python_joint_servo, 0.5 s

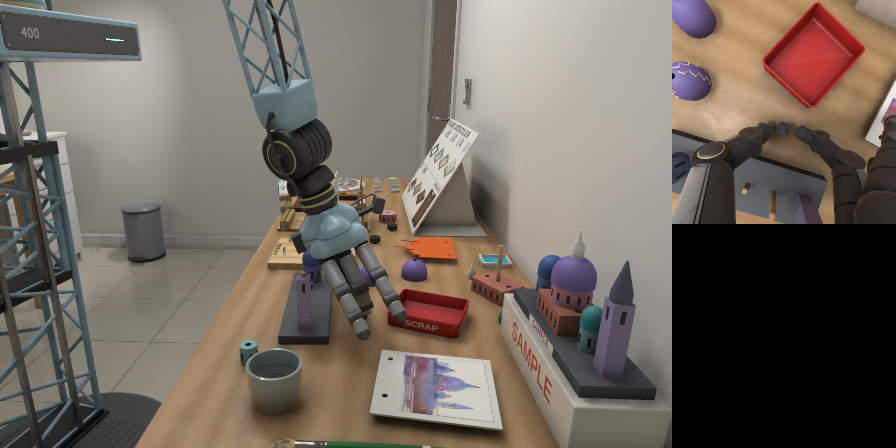R joints 17 72 14 102 5 -10 39, 734 -11 39, 32 15 -94, 52 -85 4, 31, tips 0 -28 176, 30 125 157, 0 26 178, -30 125 157. Torso joints 781. Base. Camera 912 -757 410, -27 92 -30, 96 28 -1
arm.servo_j([0.301, 1.249, 0.250, 1.787, 0.085, -0.169, 0.677])
arm.gripper.move(0.031)
arm.move_thumb(0.000, -0.028, 0.176)
arm.move_index(0.030, 0.125, 0.157)
arm.move_middle(0.000, 0.026, 0.178)
arm.move_ring(-0.030, 0.125, 0.157)
torso.move(0.781)
base.move(0.000, 0.000, 0.000)

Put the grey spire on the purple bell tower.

arm.servo_j([0.298, 1.265, 0.249, 1.774, 0.085, -0.175, 0.676])
arm.move_middle(0.000, 0.025, 0.178)
